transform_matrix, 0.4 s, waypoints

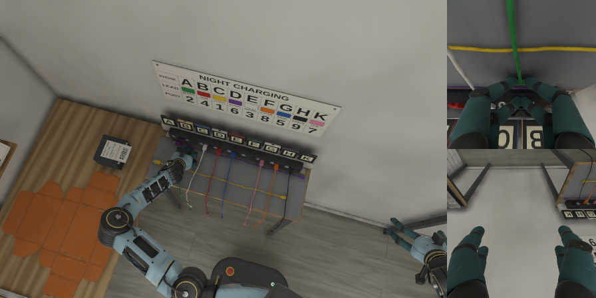R 391 -349 1230, 57 0 -82, 0 100 0, 112, tips 19 -66 131, 19 66 131, -19 66 131, -19 -66 131. L 546 429 877, 64 0 -77, 0 100 0, 10, tips 19 12 130, 19 -14 131, -19 -6 130, -19 5 130. Base. Camera 150 156 2227, 32 9 -94, 27 -96 0
right matrix: -0.821 0.001 0.571 0.391 0.001 1.000 0.000 -0.349 -0.571 0.001 -0.821 1.230; gripper: 0.112; thumb: 0.019 -0.066 0.131; index: 0.019 0.066 0.131; middle: -0.019 0.066 0.131; ring: -0.019 -0.066 0.131
left matrix: -0.769 0.003 0.639 0.546 0.002 1.000 -0.002 0.429 -0.639 0.000 -0.769 0.877; gripper: 0.010; thumb: 0.019 0.012 0.130; index: 0.019 -0.014 0.131; middle: -0.019 -0.006 0.130; ring: -0.019 0.005 0.130
base: 0.000 0.000 0.000

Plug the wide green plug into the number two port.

right matrix: -0.821 0.001 0.571 0.391 0.001 1.000 0.001 -0.349 -0.571 0.001 -0.821 1.229
left matrix: -0.752 0.003 0.659 0.547 0.001 1.000 -0.003 0.429 -0.659 -0.001 -0.752 0.881; gripper: 0.000; thumb: 0.019 0.002 0.126; index: 0.019 0.003 0.123; middle: -0.019 0.009 0.122; ring: -0.019 -0.010 0.122
